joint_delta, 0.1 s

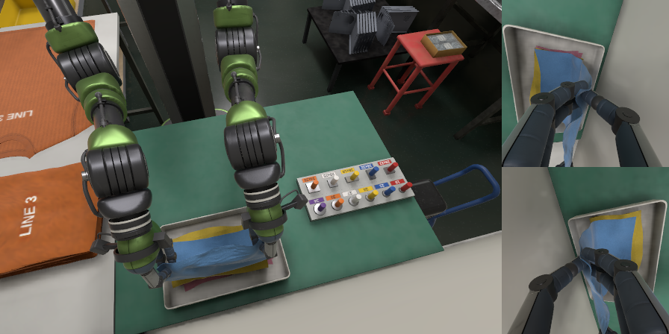R joints -16 35 73 -19 -56 -152, 773 -57 167, 26 5 -96, -96 13 -26, 0, tips 0 -5 146, 12 4 148, -12 4 147. L joints -7 33 78 -10 -56 -163, 774 144 167, 26 -5 -96, 96 11 25, 0, tips 0 3 146, 12 -5 147, -12 -7 148. Torso joints 636. Base. Camera 861 95 707, -45 11 -89, 24 97 0

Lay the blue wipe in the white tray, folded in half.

R503517440487550517500t500517491i500485493m500486493 L503516441496551507500t500483491i500513494m500516492 B500500500
